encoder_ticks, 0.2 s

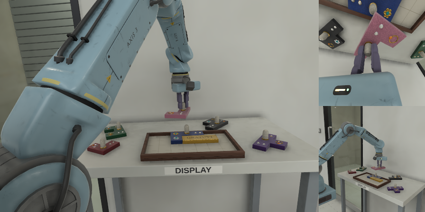R joints 36 37 20 87 -33 69 -60, 578 -219 116, 0 0 -100, -48 88 0, 16. Torso joints 478. Camera -127 -174 284, 97 5 -23, 4 -100 -6
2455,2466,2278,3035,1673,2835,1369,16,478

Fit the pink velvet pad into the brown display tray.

2493,2405,2227,3137,1738,2770,1560,6,478
